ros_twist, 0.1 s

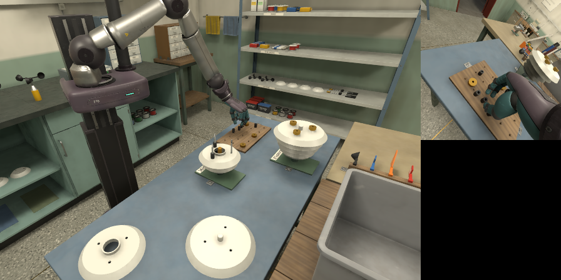R 250 557 53, 0 0 -100, 80 60 0, 18, tips 15 30 124, 24 63 125, 6 64 125, -10 40 66, -21 39 60. Base. Camera 1017 -152 577, -70 49 -51, 59 81 -3

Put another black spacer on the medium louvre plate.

twist: {linear: {x: 0.000, y: 0.000, z: 0.000}, angular: {x: 0.00, y: 0.00, z: 0.00}}
gripper: {position: 0.018}
thumb: {thumb_x: 0.000, thumb_y: 0.000, thumb_z: 0.000}
index: {index_x: 0.000, index_y: 0.000, index_z: 0.000}
middle: {middle_x: 0.000, middle_y: 0.000, middle_z: 0.000}
ring: {ring_x: 0.000, ring_y: 0.000, ring_z: 0.000}
little: {little_x: 0.000, little_y: 0.000, little_z: 0.000}
cmd_vel: {linear: {x: 0.000, y: 0.000}, angular: {z: 0.00}}
